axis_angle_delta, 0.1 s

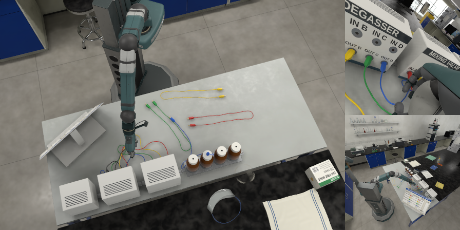R 290 -670 77, 8 4 -100, 18 -98 -3, 13, tips 17 27 106, 18 67 107, 6 44 74. Base. Camera 757 -1167 1943, -17 37 -91, 93 36 -3

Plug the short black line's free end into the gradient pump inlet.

position: -0.1 -0.1 0.0; rotation: 0.15 0.88 -0.45 0.1; gripper: 1.4; thumb: 0.0 0.0 0.0; index: 0.0 0.0 0.0; middle: 0.0 0.0 0.1
base: -1.4 0.0 1.5
